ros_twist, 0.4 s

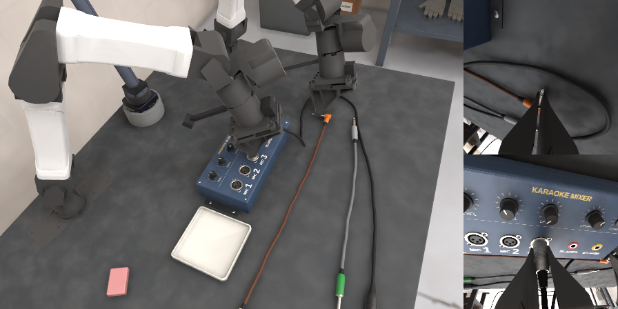R 350 -3 867, 32 19 -93, -52 85 -1, 18. L 394 217 814, 33 -25 -91, -22 92 -33, 5. Camera 645 -367 1439, -44 45 -78, 80 59 -11

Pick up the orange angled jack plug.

right_twist: {linear: {x: 0.002, y: 0.002, z: 0.003}, angular: {x: 0.00, y: 0.00, z: 0.00}}
right_gripper: {position: 0.032}
left_twist: {linear: {x: 0.000, y: 0.000, z: 0.000}, angular: {x: 0.00, y: 0.00, z: 0.00}}
left_gripper: {position: 0.000}
